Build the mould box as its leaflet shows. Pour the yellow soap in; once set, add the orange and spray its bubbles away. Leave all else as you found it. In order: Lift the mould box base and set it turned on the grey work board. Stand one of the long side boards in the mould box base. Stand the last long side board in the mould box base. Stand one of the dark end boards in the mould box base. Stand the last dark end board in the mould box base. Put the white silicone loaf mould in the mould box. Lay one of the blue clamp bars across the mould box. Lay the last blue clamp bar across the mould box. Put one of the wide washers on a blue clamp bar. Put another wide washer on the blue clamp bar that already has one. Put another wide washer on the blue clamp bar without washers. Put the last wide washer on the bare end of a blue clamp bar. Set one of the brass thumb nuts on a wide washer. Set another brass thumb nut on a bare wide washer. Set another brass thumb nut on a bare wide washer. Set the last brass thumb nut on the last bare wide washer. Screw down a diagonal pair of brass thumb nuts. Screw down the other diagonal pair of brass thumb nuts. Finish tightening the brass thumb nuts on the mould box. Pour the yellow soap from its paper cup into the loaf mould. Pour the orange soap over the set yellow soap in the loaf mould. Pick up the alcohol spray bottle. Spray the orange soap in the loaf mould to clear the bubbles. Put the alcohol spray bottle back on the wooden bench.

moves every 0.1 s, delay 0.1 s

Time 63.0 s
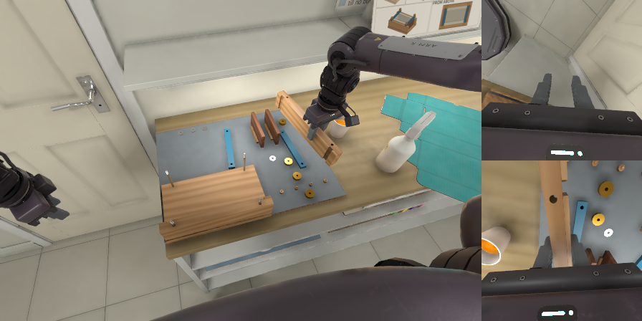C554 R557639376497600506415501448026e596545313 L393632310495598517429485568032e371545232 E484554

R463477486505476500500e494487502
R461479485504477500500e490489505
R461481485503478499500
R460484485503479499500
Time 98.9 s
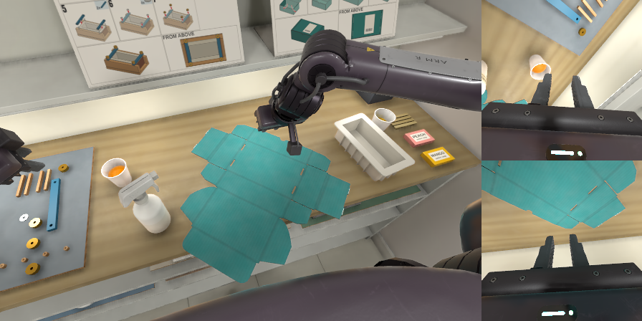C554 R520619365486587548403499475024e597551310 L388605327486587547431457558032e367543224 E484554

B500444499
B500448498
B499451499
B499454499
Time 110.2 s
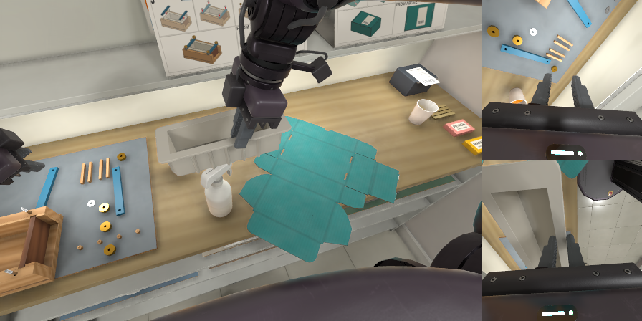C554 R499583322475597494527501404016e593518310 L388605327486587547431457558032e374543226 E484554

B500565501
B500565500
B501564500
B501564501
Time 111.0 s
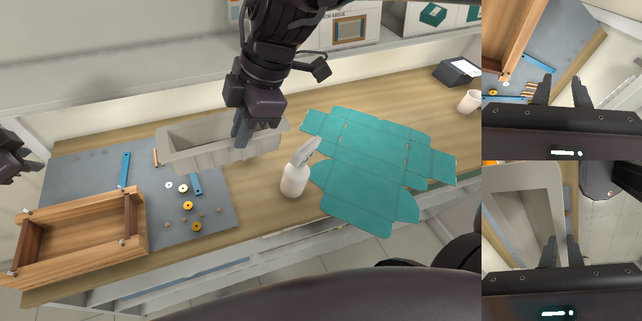C554 R499583322475597494527501404016e593518309 L388605327486587547431457558032e374543226 E484554

B500557501
B500555500
B500554500
B501552500
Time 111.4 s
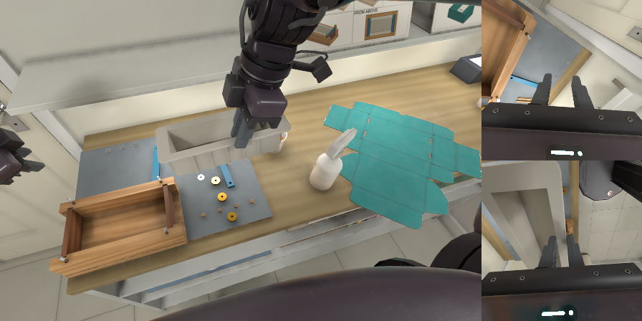C554 R499583322475597494527501404016e593518309 L388605327486587548431457558032e374543226 E484554

B501549500
B500545500
B500543501
B500540501
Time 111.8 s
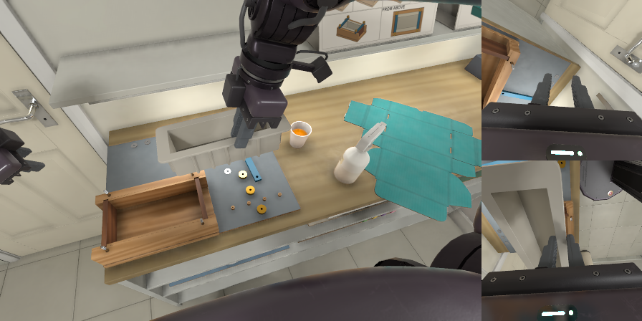C554 R499583322475597494527501404016e593518309 L388605327486587547431457558032e374543226 E484554

B500537500
B500534500
B500531500
B500528500
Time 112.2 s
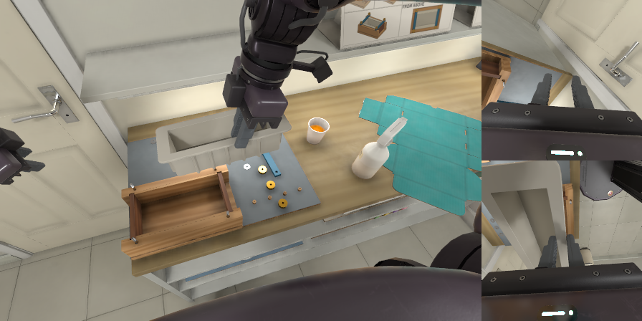C554 R499583322475597494527501404016e592518309 L388605327486587548431457558032e373543226 E484554

B500524500
B501520500
B501516500
B500513500
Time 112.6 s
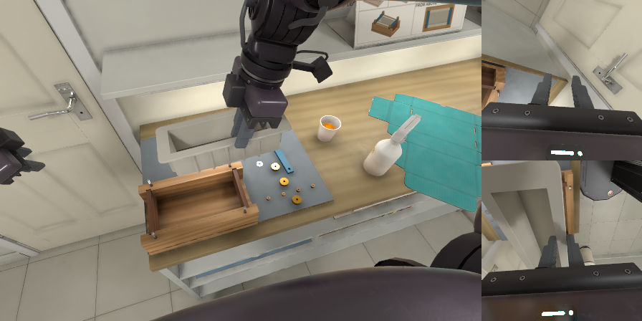C554 R499583322475597494527501404016e591518309 L388605327486587548431457558032e372543226 E484554

B499509500
B500505500
hold
hold
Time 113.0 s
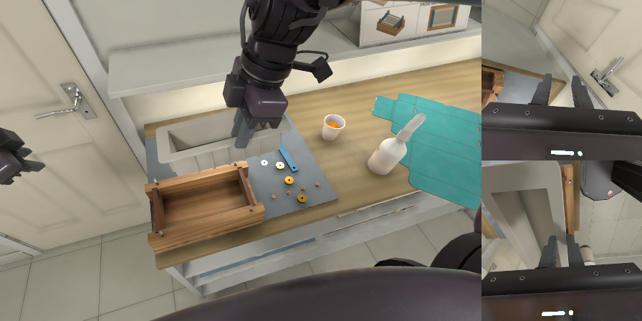C554 R499583322475597494527501404016e591518309 L388605327486587548431457558032e371543226 E484554

hold
hold
hold
R496507496501500502500
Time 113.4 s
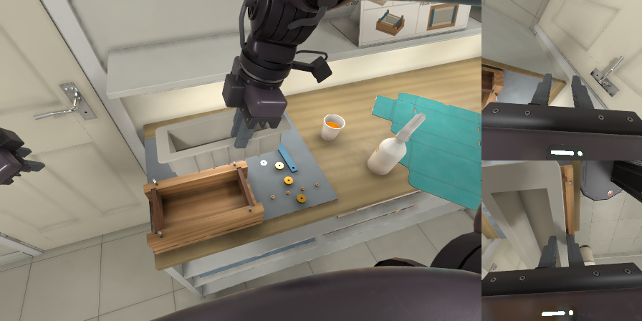C554 R499583322475597494527501404016e589518308 L388605327486587547431457558032e371543225 E484554

R491517494501500503500
R489528493
R488535493501499502500
R487539493
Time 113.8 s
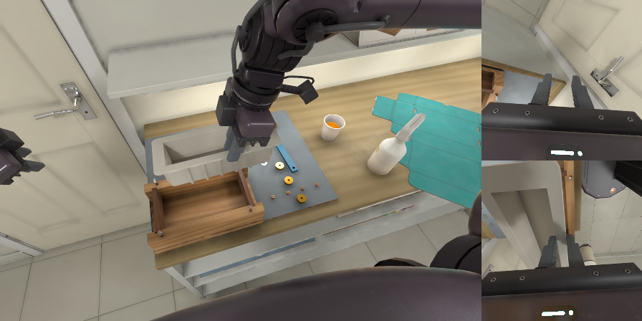C554 R495593320473596494527502404016e588521311 L388605327486587548431457558032e371543225 E484554

R487540492e482512513
R487540491e479512513
R487539491501499500500e478514514
R488538491e475516513
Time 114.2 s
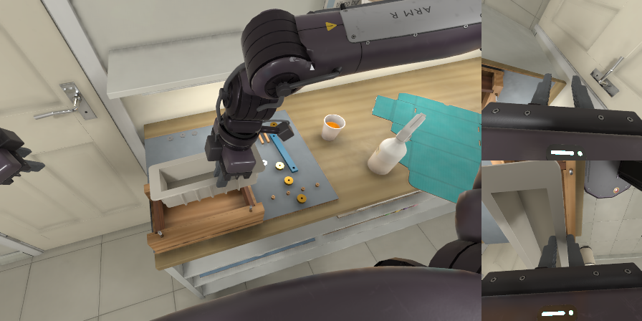C554 R488611316473596494528502404016e581527317 L388605327486587547431457558032e371543225 E484554

R489535492501500499500e476515512
R492526495e480511508
R495517496e486510505
R498507498501500500500
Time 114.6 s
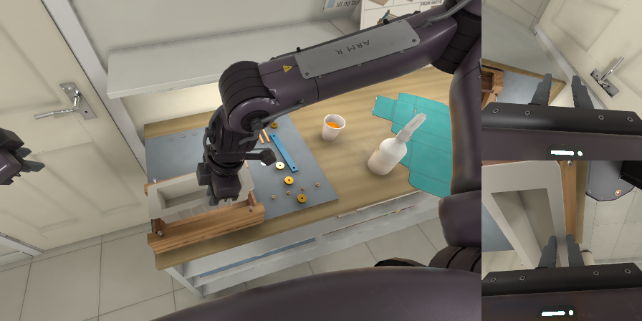C554 R484626314475597494528502404016e572533323 L388605327486587547431457558032e371543225 E484554

hold
R502498499
hold
hold
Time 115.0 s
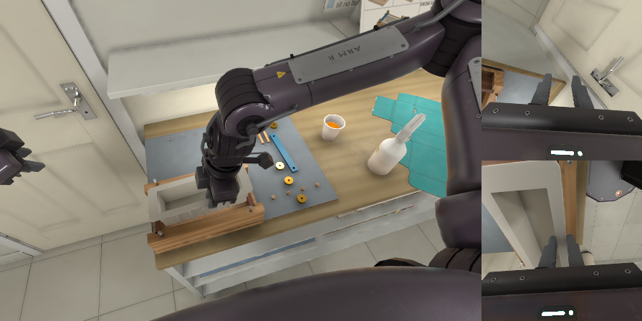C554 R483627313476597494528501404016e570534324 L388605327486587548431457558032e371543225 E484554

hold
hold
R502497500
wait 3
R501498499502500503500
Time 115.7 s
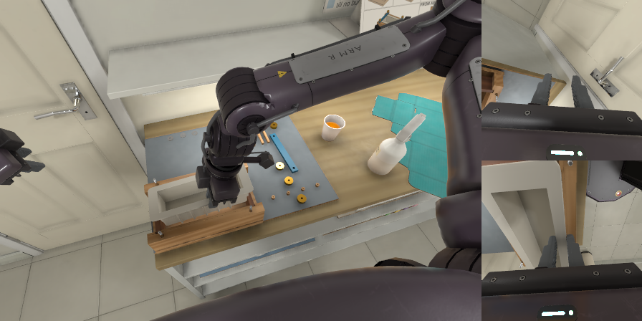C554 R483627314476597494528501404016e570534323 L388605327486587547431457558032e371543225 E484554

R501498500503500505500
R501498499503501505500
R501498499503501504500
R501498499502500503500
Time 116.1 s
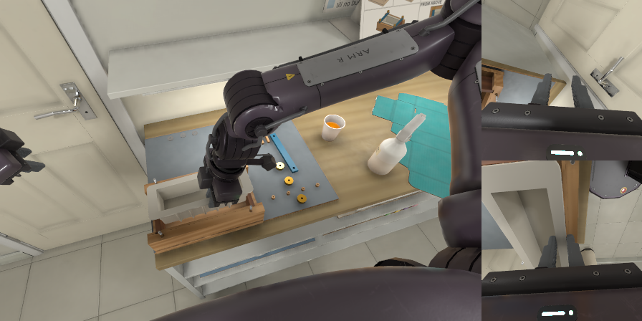C554 R483627314471596497528505404016e573535323 L388605327486587547431457558032e371543225 E484554

hold
hold
R501499500501500501500
R501501499
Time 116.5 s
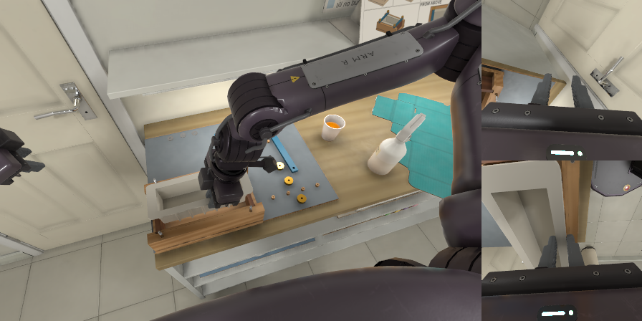C554 R483627314469595498528507404016e574536323 L388605327486587547431457558032e371543225 E484554

R501503499
R501503499
R501503499
R501503499
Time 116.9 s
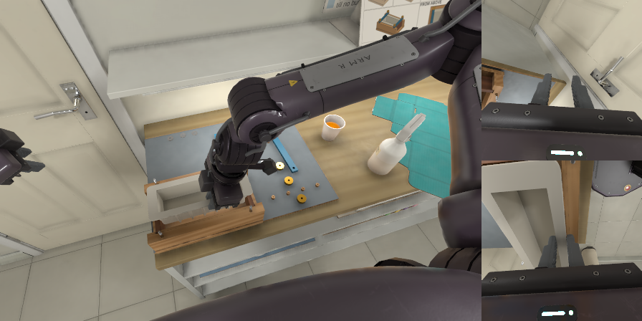C554 R483629314469595498528507404016e574537323 L388605327486587547431457558032e371543225 E484554

R501503500
R501502500
R501502499
R502503499
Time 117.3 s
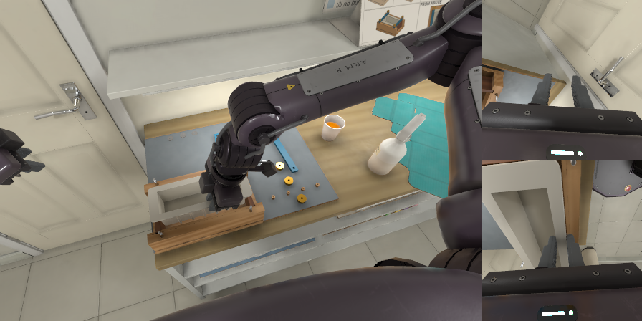C554 R483631314469595498528507404016e574538323 L388605327486587547431457558032e371543225 E484554

R502502499
R501500499501500501500
R501498499
hold
hold
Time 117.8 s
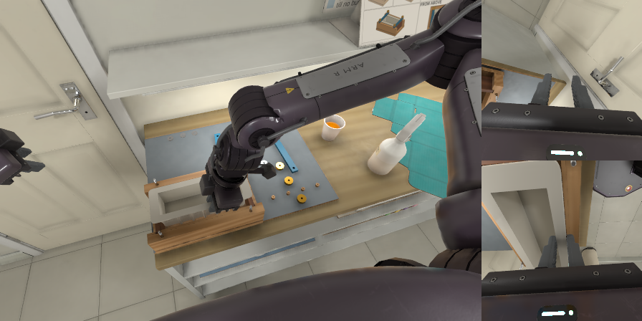C554 R483633314469595498528507404016e573539324 L388605327486587547431457558032e371543225 E484554

R501505499
R501511500
R502514500
R501513500e497506502
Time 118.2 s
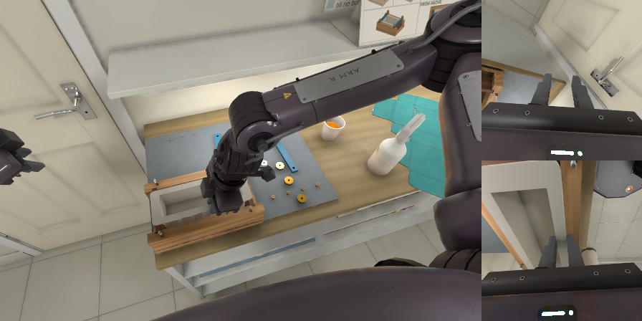C554 R483636314469595498528507404016e573541324 L388605327486587548431457558032e371543225 E484554

R501513499e496505502
R501511499
R502508499
R501504500
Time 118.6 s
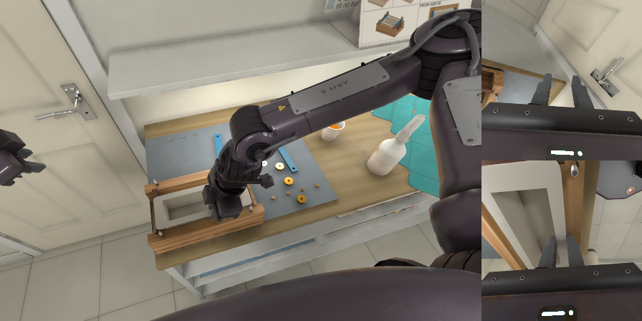C554 R483643313469595498528507404016e571544325 L388606327486587547431457558032e371543225 E484554

R501501499
hold
hold
hold
R501500499500500500518
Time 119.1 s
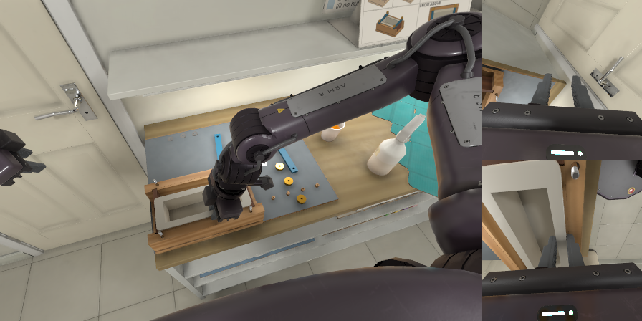C554 R483645314469595498528507404016e571546325 L388606327486587547431457558032e371543225 E484554

hold
hold
hold
hold
hold
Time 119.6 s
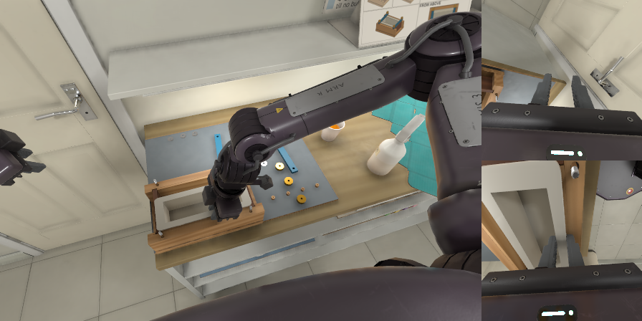C554 R483645314470595498528506404016e571546325 L388606327486587547431457558032e371543225 E484554

hold
hold
R502500499
hold
R504495499
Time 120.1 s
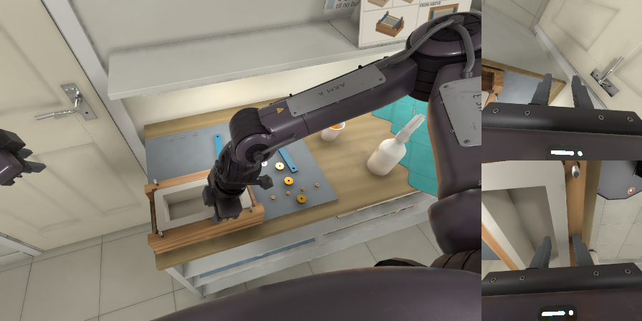C554 R483645314469595498528507404034e571546325 L388606327486587548431457558032e371543225 E484554

R507485499
R509477501501499501500
R511474502501498501500
R513477505503495502500
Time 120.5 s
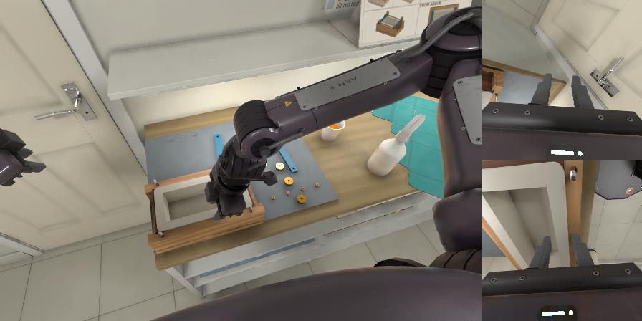C554 R485639314469595499528508404034e575543324 L388606327486587547431457558032e371543225 E484554

R516485510507489504500e525491488
R524491515510483505500e534494483
R534492521513479505500
R542494526515476504500
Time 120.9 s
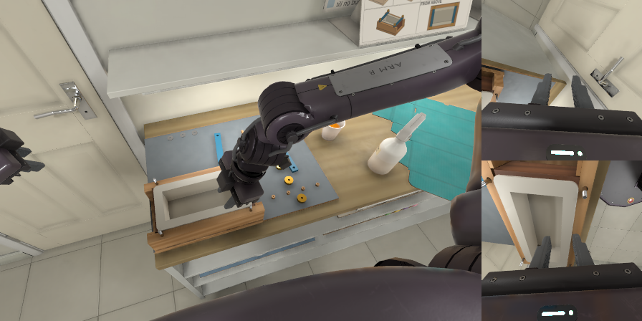C554 R492631318464593502542518411034e587538318 L388605327486587547431457558032e371543225 E484554

R545499528516475502500
R544503530516476499500e536514471
R542507532516476497500
R538511536516475495500
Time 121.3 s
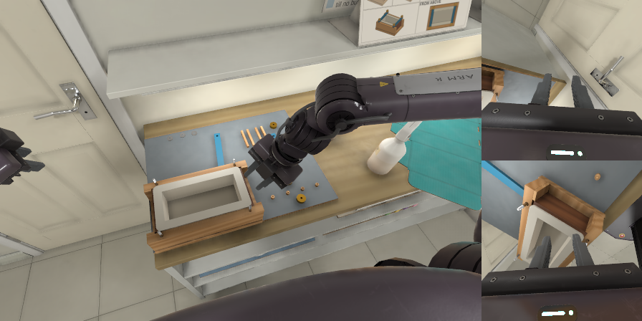C554 R510630331459591509569538439034e607542304 L388605327486587548431457558032e370543226 E484554

R534515539516475492500e506509495
R529518541515475490500
R524520544514475488500
R518521547513476486500e478502524
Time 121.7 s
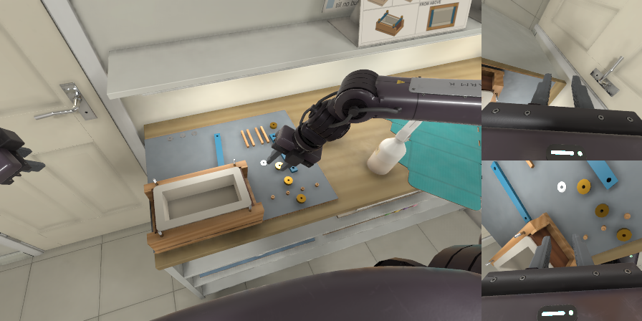C554 R526637348464592515590539479034e611546301 L388605328486587548431457558032e370543226 E484554

R514521547512477484500
R512519545510478483500
R511515543508480484500
R509510535506484486500e471505520
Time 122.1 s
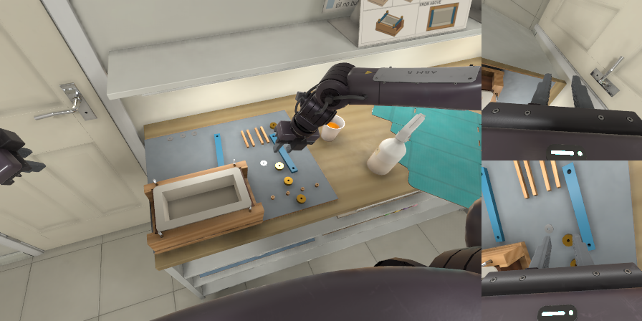C554 R533647369479596521597517518034e599546311 L388605327486587547431457558032e370543225 E484554

R507506524504489490500
R505503513502494494500
hold
R501499499
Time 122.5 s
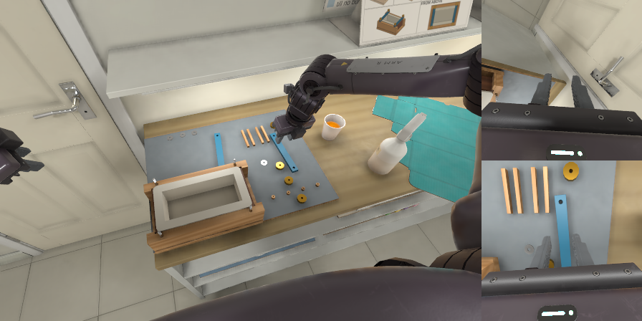C554 R536650381490597524593501536034e590547317 L388605327486587547431457558032e371543225 E484554

R501499499
hold
R500503500
R500510501
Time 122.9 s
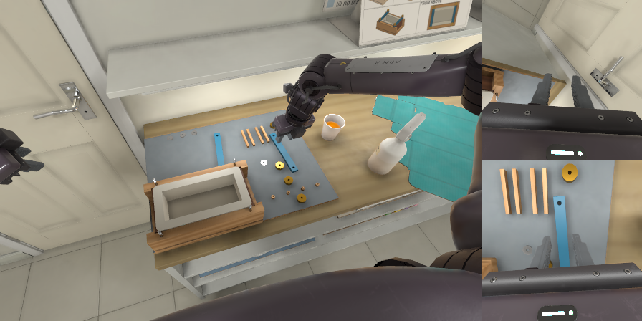C554 R537650381491597524593500536034e590547318 L388604327486587548431457558032e371543225 E484554

R499515502
R499517502
R499515503
R499515502
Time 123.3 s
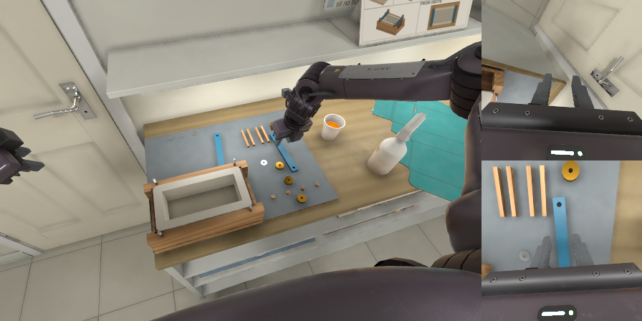C554 R536656383491597524593500536034e587550319 L388605327486587547431457558032e371543225 E484554

R499513502
R500511502
R500508501
hold
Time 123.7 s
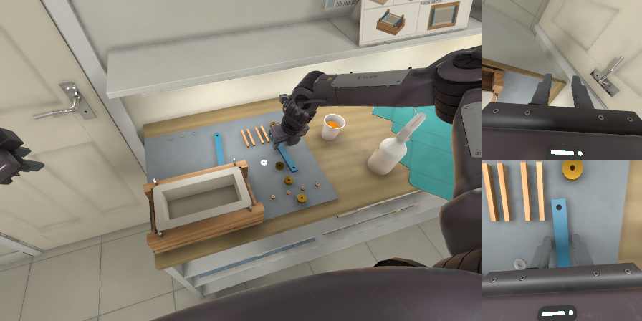C554 R536662384491597524593500536034e585553320 L388605327486587547431457558032e371543225 E484554

hold
R501499499501500500467
R501499499
hold
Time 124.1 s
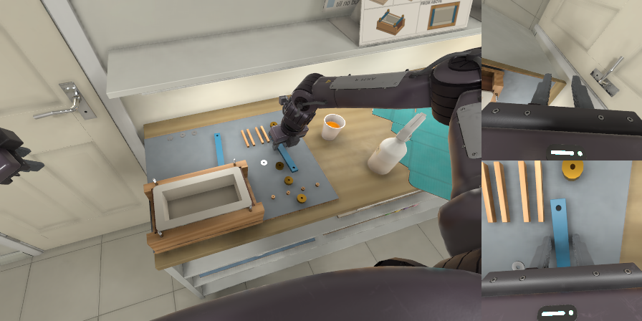C554 R535663384491597524593500536034e584554321 L388605327486587547431457558032e371543225 E484554

hold
hold
hold
R500498499
R500493499 L501499499
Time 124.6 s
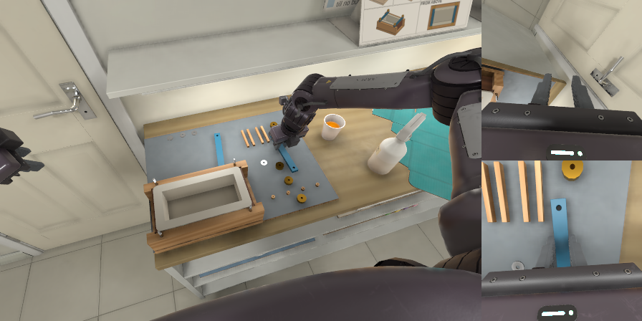C554 R535663384491596525593500536021e584554320 L388605327486587547431457558032e371543225 E484554

R501486499
R501482499
R501481499
R500483499
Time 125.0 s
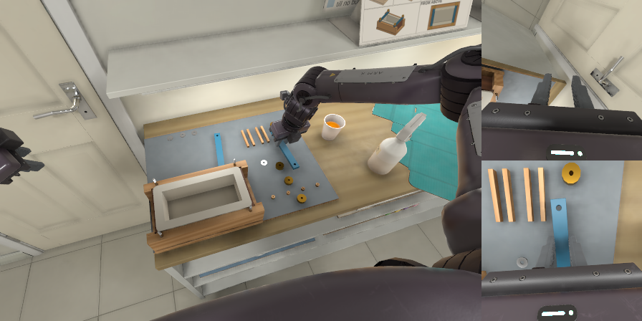C554 R535657384491596525593500536021e586552320 L388605327486587547431457558032e371543225 E484554

R501487499
hold
R500498499
hold
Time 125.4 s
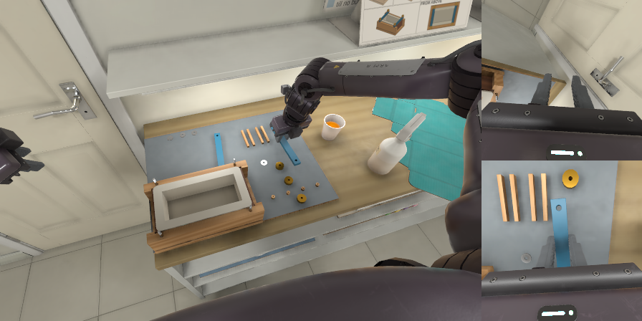C554 R535653384491596525593500536021e587549319 L388605327486587547431457558032e371543225 E484554

hold
hold
hold
R501499498
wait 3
R496493492502500499500 L498508499495500498500
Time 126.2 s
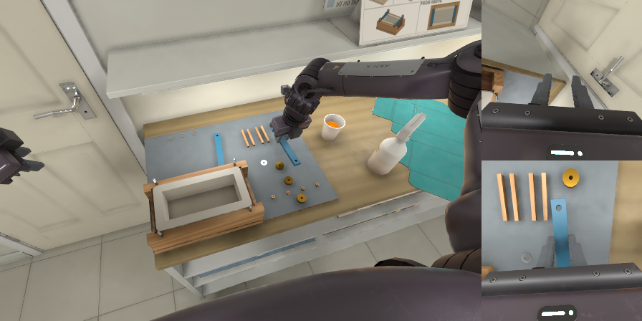C554 R535653384491596525593500536021e587549319 L388605327486587547431457558032e371543225 E484554

R492487484504501499500 L494518497489500496500
R490483476505501499500 L490526493484500495500
R489481469505501499500e510491494 L487528488481500494500
R487481465504501499500e507490495 L489522488484500495500
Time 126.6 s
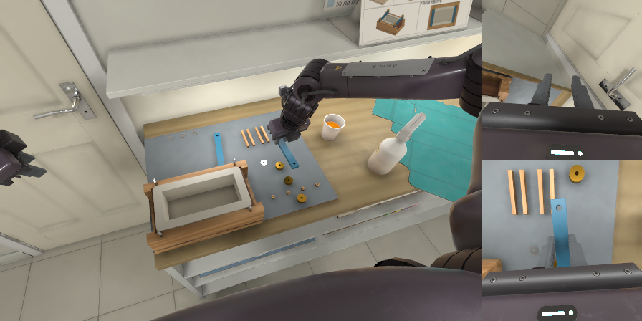C554 R532648378492595530594497535021e591547317 L385612326491594534429470564032e371542232 E484554

R485481465503501499500e502492498 L493514491489500498500
R481481466502501499500e495492502 L496507494494500499500
R476480470502501500500
R471482474501501500500
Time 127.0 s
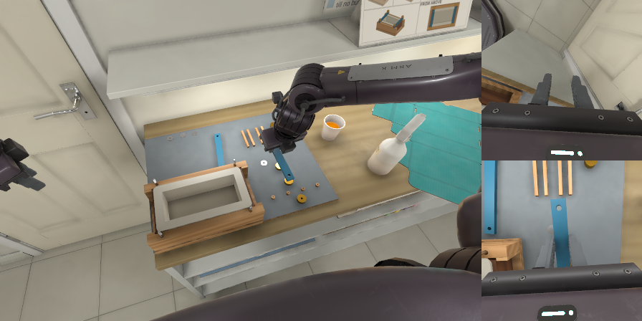C554 R525641363494594535594494533021e593543315 L381620323496599516428486568032e373541239 E484554

R467484478500501500500
R464485482500501500500
R463486484
R462488485e461491512
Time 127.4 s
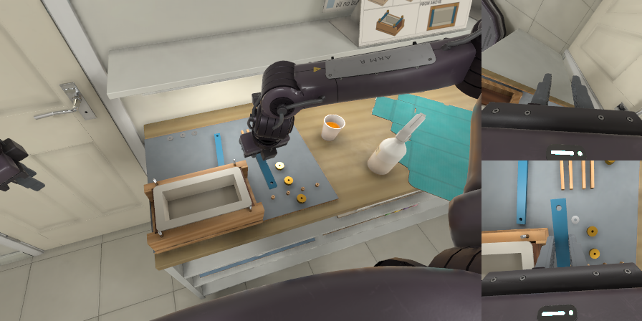C554 R511633354494593536595494531021e583540320 L381620323496599516428486568032e373541239 E484554

R461489487499501500500
R460490489
R460492489499500501500
R460494488498500501500
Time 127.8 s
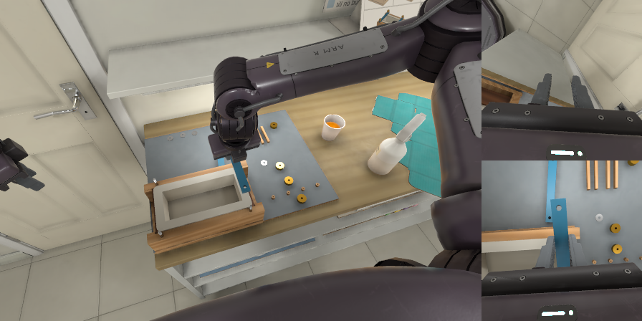C554 R493628348495593535595494530021e566537325 L381619323496599516428486568032e373541239 E484554

R460496488498501501500e457493500
R461498487e455489496
R461498486498500501500e458496495
R461501484497500501500e461505495
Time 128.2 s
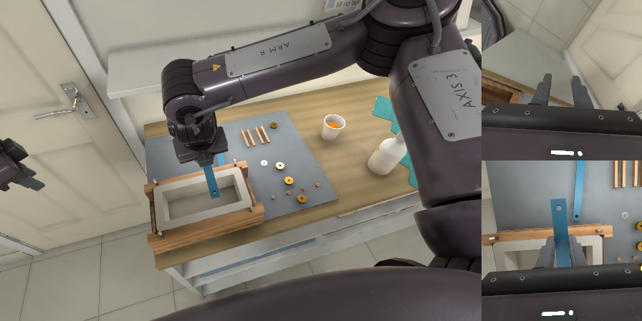C554 R475627343494594533595495530021e547534325 L381620323496599516428486568032e373541239 E484554

R463504482498500501500e461507493
R465507479498500501500
R467508476497501501500
R471510474497501501500
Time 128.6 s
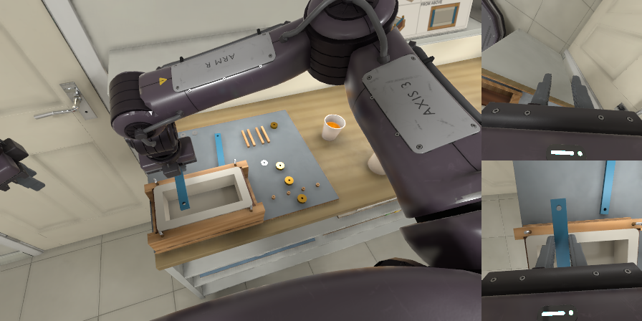C554 R458629336494595529595497530021e531537322 L382620323496599516428486568032e374541239 E484554

R476512473497500501500
R484510478
R491506485499500501500
R497503492
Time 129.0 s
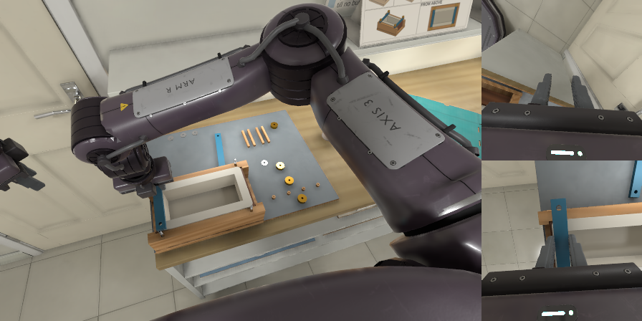C554 R447634325493596526596499529021e520541318 L382620323496599516428486568032e374541239 E484554

hold
hold
hold
hold
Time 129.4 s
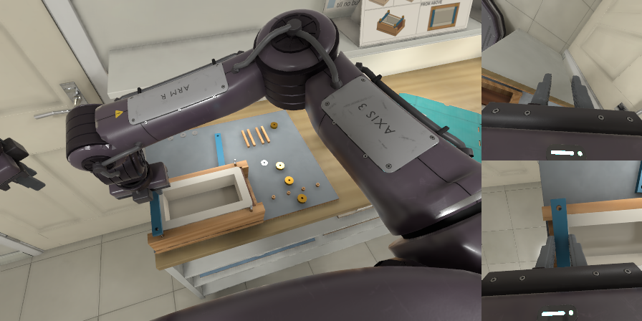C554 R445635323493597525596500529021e519542318 L382620323496599516428486568032e374541239 E484554

hold
hold
R502498500
hold
R502499499
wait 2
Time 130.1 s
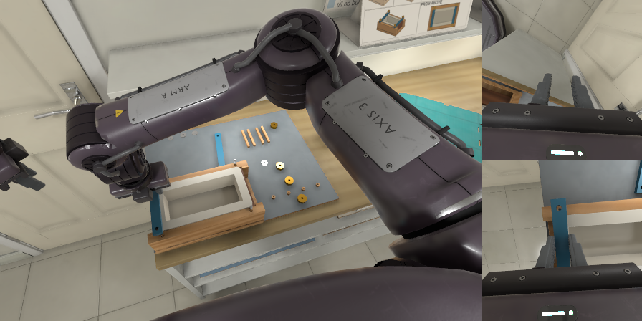C554 R445635324493597525596500529021e519542318 L382620323496599516428486568032e374541239 E484554

R502500499
R502502498
R502504498
R502504499
R502504500
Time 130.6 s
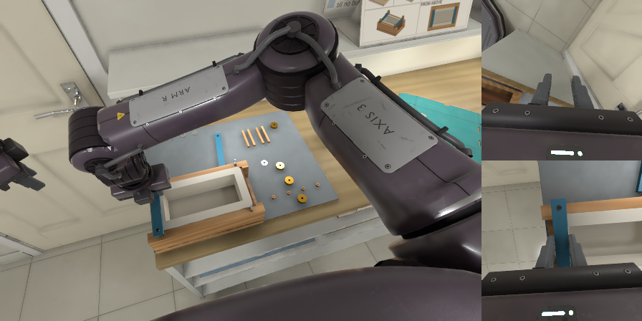C554 R446636323493597525596500529021e519543318 L382620323496599516428486568032e374541239 E484554

R502505499
R501505499
R501505499
R502504499
